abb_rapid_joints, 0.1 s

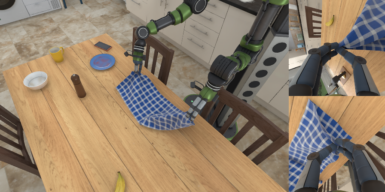R joints -32 45 32 38 -54 110, 624 179 872, 5 1 -100, -10 -99 -1, 0, tips 0 -7 145, 12 4 147, -12 5 146. L joints 55 -12 129 2 -105 0, 327 556 998, 48 62 -62, -35 -52 -78, 0, tips 0 7 145, 12 -4 146, -12 -4 147. Torso joints 705. Camera 468 1002 1640, 9 -63 -77, -99 -14 0
T_ROB_R: MoveAbsJ [-32.0,44.9,32.2,37.6,-53.9,110.4], vmax, fine, tool0;
T_ROB_R: g_MoveTo 0.0;
T_ROB_R: Set_thumb [0.0,-7.2,145.4];
T_ROB_R: Set_index [11.5,4.4,146.5];
T_ROB_R: Set_middle [-11.5,4.7,146.2];
T_ROB_L: MoveAbsJ [55.1,-11.7,128.6,2.3,-105.4,-0.1], vmax, fine, tool0;
T_ROB_L: g_MoveTo 0.0;
T_ROB_L: Set_thumb [0.0,6.7,145.4];
T_ROB_L: Set_index [11.5,-4.1,145.6];
T_ROB_L: Set_middle [-11.5,-4.1,147.0];
Set_torso [705.3];

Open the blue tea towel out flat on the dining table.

T_ROB_R: MoveAbsJ [-32.6,42.2,45.0,34.6,-55.9,119.0], vmax, fine, tool0;
T_ROB_R: Set_thumb [0.0,17.7,130.6];
T_ROB_R: Set_index [11.5,-15.4,135.7];
T_ROB_R: Set_middle [-11.5,-14.2,136.3];
T_ROB_L: MoveAbsJ [59.0,-10.1,128.3,3.0,-101.6,-5.5], vmax, fine, tool0;
T_ROB_L: Set_thumb [0.0,-19.2,129.6];
T_ROB_L: Set_index [11.5,13.1,136.0];
T_ROB_L: Set_middle [-11.5,17.9,134.8];
